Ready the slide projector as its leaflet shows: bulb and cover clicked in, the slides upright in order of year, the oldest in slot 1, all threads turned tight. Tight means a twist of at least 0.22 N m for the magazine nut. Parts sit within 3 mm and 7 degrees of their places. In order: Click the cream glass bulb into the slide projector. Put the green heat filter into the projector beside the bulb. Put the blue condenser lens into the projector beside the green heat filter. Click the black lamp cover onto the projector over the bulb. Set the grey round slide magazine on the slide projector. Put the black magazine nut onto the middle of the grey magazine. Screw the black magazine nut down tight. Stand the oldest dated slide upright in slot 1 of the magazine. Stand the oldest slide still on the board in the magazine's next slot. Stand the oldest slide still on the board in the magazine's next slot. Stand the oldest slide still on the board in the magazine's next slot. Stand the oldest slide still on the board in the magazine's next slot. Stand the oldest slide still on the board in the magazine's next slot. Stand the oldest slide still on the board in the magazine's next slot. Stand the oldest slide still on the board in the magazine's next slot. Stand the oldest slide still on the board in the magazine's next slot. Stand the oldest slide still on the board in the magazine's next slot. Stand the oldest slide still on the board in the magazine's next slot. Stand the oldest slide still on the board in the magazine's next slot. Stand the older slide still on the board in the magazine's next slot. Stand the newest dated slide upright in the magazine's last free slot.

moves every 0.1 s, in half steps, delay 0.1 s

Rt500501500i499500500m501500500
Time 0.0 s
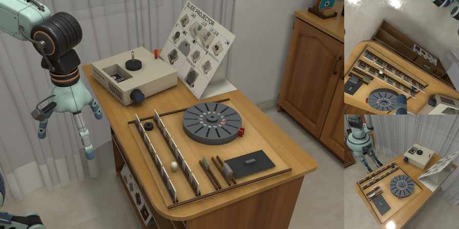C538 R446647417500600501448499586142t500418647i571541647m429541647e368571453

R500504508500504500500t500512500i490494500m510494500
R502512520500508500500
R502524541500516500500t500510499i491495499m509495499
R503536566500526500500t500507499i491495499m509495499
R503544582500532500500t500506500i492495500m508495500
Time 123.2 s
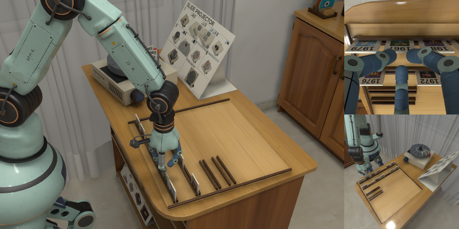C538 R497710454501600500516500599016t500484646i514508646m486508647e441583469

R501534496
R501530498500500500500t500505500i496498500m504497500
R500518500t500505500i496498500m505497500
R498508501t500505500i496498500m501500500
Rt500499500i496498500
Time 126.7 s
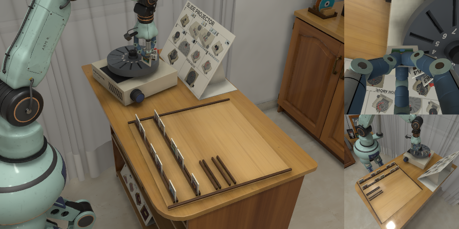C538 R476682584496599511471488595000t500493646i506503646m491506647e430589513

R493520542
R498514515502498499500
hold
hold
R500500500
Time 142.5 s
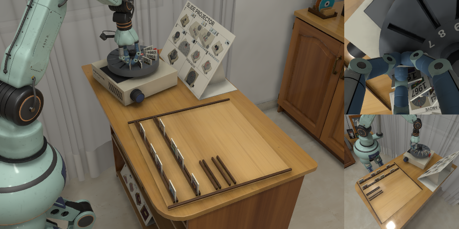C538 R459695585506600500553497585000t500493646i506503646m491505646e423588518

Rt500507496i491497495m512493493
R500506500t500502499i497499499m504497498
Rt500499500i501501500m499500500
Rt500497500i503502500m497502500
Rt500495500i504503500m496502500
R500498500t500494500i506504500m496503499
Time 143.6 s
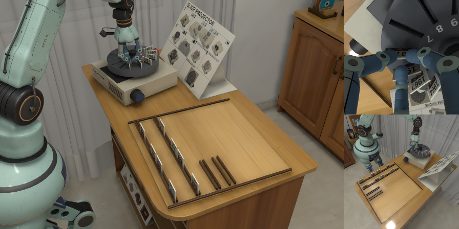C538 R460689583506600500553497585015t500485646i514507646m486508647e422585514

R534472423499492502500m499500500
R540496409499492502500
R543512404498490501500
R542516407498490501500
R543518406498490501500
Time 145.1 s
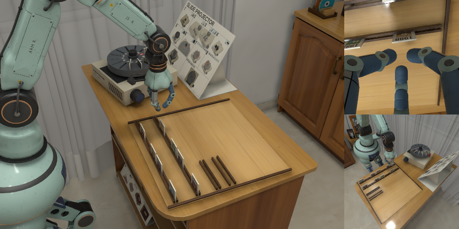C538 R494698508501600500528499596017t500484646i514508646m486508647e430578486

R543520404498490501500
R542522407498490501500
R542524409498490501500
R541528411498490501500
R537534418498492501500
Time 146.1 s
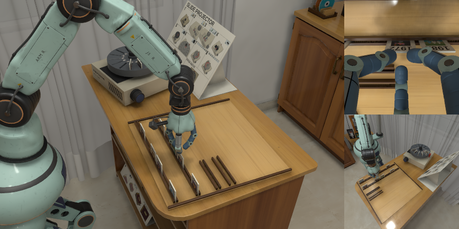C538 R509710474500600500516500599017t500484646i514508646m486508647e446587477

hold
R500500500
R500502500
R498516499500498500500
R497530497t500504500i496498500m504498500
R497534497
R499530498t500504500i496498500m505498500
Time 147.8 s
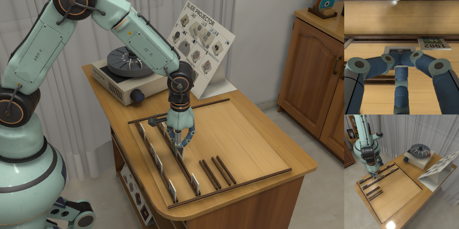C538 R508702475501600500517500599000t500492645i506502646m491505646e439582478

R456456586501518498500
R452470593504520499500
R451478596504520499500
R451480596504522499500
R449482598504522499500
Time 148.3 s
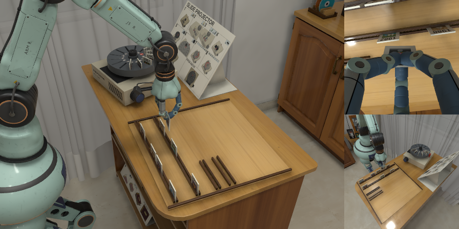C538 R495692499503600501534498594000t500492645i506502646m491505646e425576483

R450484600504522499500
R449484598504520499500
R449482598506520498500
R449482598506522498500
R451484598504522499500
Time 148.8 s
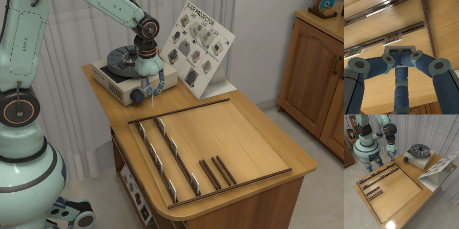C538 R482687525506600502552495586000t500492645i506502646m491505646e417573487

R452484599504520499500
R452484599506520498500
R449484598506522500500
R449484598506522500500
R449484598506520498500
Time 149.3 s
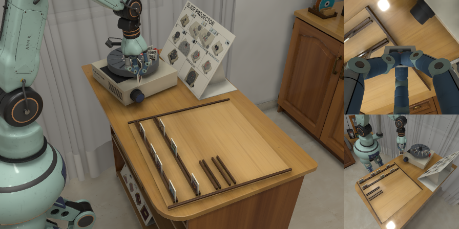C538 R468682552508600504568492573000t500492645i506502646m491505646e416574493

R451486598506520498500
R451490598506520500500
R449494598506520500500
R451502596504520499500
R456514586504518499500
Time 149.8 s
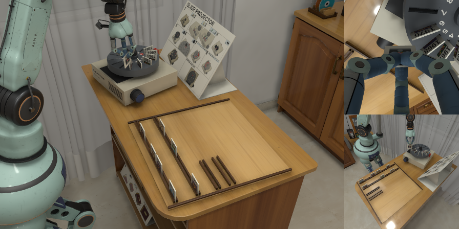C538 R454679578511599505580488559000t500492645i506502646m491505646e416578505

R473528552504510501500
R491534519504504501500
R501522502
hold
R499502498
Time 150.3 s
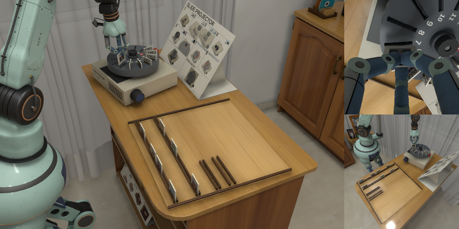C538 R450685587512599507584487552000t500492645i506502646m491505646e416581511

hold
hold
R503508497502500501500
R505516496503500503500
R502516493
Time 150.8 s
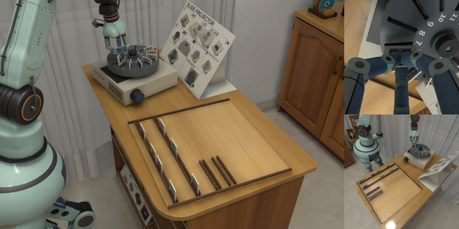C538 R450686587511599508584487552000t500492645i506502646m491505646e417581511

R498514492
R499518498495498504500
R504526505487498506500
R505532511485500506500
R505530509487500506500
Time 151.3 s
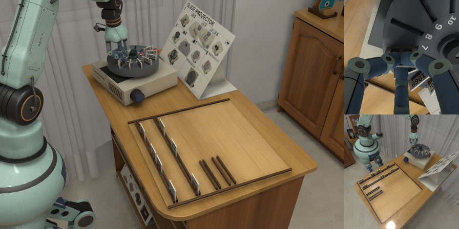C538 R450692587507600502584493554000t500492645i506502646m492505646e419585516

R504518505493500504500
R501506502
R500504500
hold
Rt500507497i491496495m511494494
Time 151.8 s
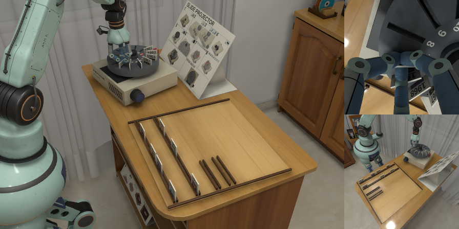C538 R451695588505600498584497554000t500492645i506502645m491505646e420588519

Rt500502499i497499498m504498498
R500506500t500499500i501501500m499500500
Rt500497500i503502500m497501500
Rt500496500i504502500m497502500
R502498499
R500492500i503502500
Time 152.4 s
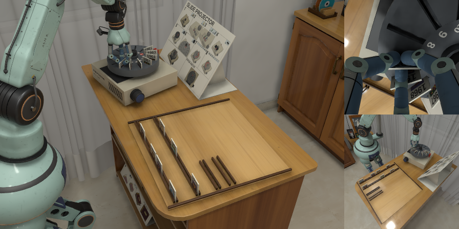C538 R451696588505600498584497554008t500488646i509504645m488507647e421588519

R500478500t500498501i503502501
R501464496i502503501
R509454472500494500500t500498501i502502501m499500500
R519454444499488502500t500498500i502502500m499501500
R526474417499482502500t500498500
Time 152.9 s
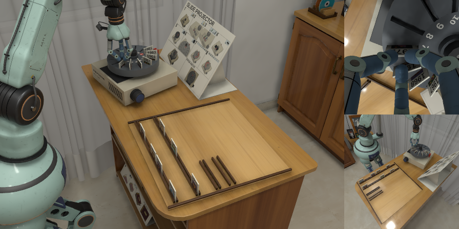C538 R452687584505600498583497556013t500485647i513507646m487507647e419583512

R530498404499478502500i501501500
R533514399498476501500m499500500
R535520398498476501500
R533520399498478501500
R532520401498478501500
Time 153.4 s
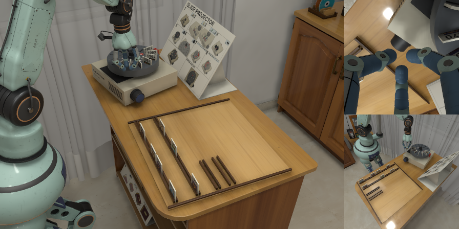C538 R461688558503600499569498572016t500484647i514508646m486508647e418576497

R533522399498476501500
R533522399499476502500
R534522401499478502500
R534522401498478501500
R534522401498478501500
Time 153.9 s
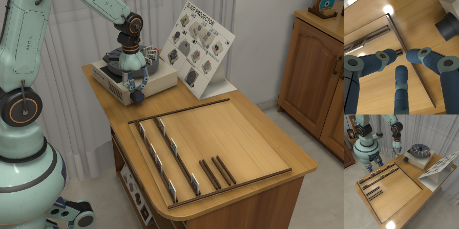C538 R470694531502600500553499585016t500484647i514508646m486508647e418574488

R533522399498478501500
R533522399498476501500
R532522401498476501500
R534524401498478499500
R534526401496478501500
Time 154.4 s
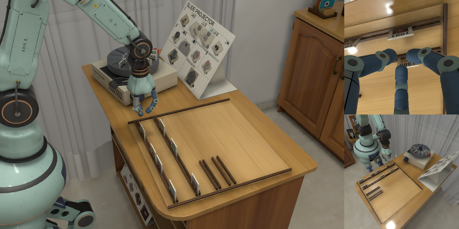C538 R479700504501600501533499594016t500484647i514508646m486508647e422574483

R533530405496478501500
R529536414498480501500
R522536439498486501500
R513530465498492499500
R504518486
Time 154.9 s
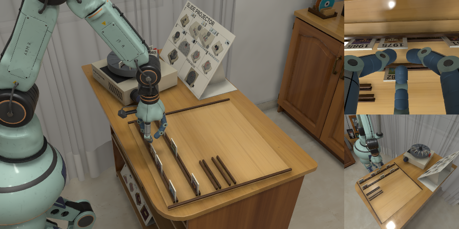C538 R486709482499600500517500599016t500484647i514508646m486508647e432578479

R501506498
R500500500500500500500
hold
hold
R499516498
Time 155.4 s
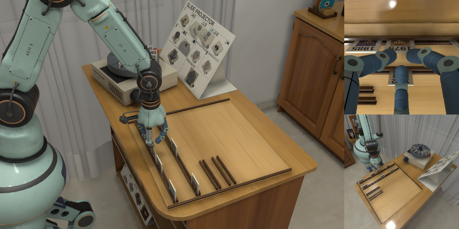C538 R486710481500600500516500599016t500484647i514508646m486508647e432579479

R499532496t500505500i496498500m505497500
R499536498
R500530500t500505500i496498500m505497500
R498518501t500505500i496498500m505497499
Rt500505500i496498500m501500499
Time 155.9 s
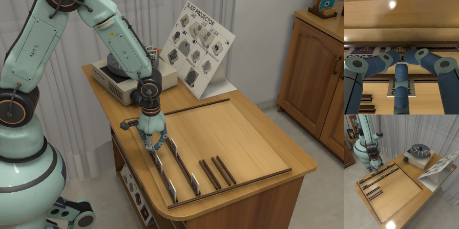C538 R486717481500600500516500599007t500489647i510506647m490506647e438582480

R500502500t500499500i496498500
R500500500i495497499
R500486500t500503499i498499499m504498499
R500466500t500508497i493496496m509495496
R500436500t500512495i488494492m514492492
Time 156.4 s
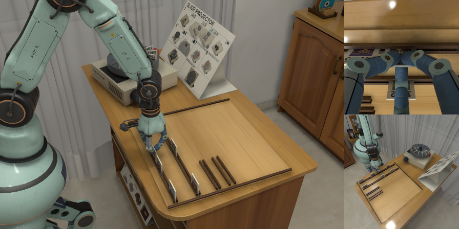C538 R486716481500600500516500599003t500491647i507503647m490506647e435580479

R497414505500502500500t500512494i486493491m515491491
R486416531500510500500
R476432561500520500500
R470452584499528498500m514491491
R467468593501530498500
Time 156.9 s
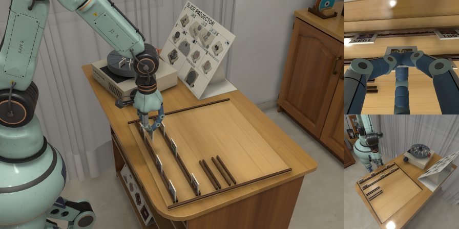C538 R482696490501600499526500597000t500493646i506503646m491506647e418573480

R464476598503532497500
R463480596503532497500
R462482599503532497500
R462484599504532499500
R463484600504532499500
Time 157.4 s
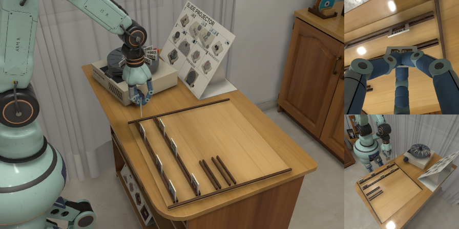C538 R472690515505600499553498585000t500493646i506503646m491506647e412571482

R465484600503532497500
R463482600505534496500
R465482600506532498500
R463484600506532498500
R463484600506532498500
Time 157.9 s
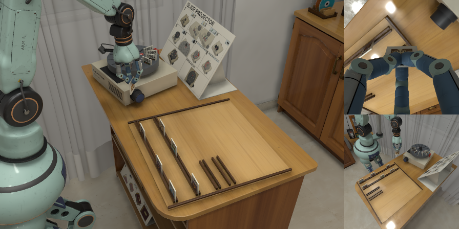C538 R463685542508600499576495565000t500493646i506503646m491506647e412572488

R462484599506532498500
R464484598505532496500
R464484598505532496500
R462486599506532498500
R462490599506532498500
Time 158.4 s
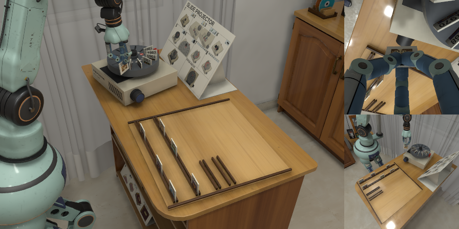C538 R453680568511599500592490539000t500493646i506503646m491506647e414576501

R464496598506532498500
R465506594506530498500
R470516582506526498500
R481528549504516499500
R493532519502506499500
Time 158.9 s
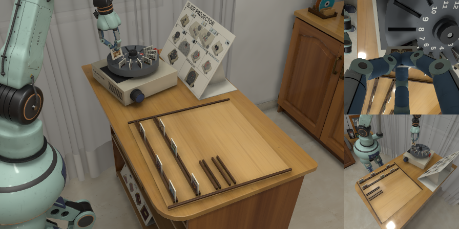C538 R443681592513599500598487512000t500493646i506503646m491506647e414583516

R501522502
R501508498502500499500
hold
hold
R500506500502500501500
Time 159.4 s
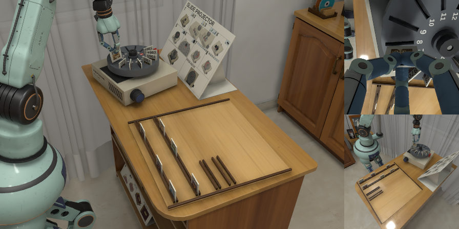C538 R443685593513599501599487511000t500493646i506503646m491506647e414584517

R501514498
R499516496501500502500
R494516495
R498518501496500507500
R504524505491500513500
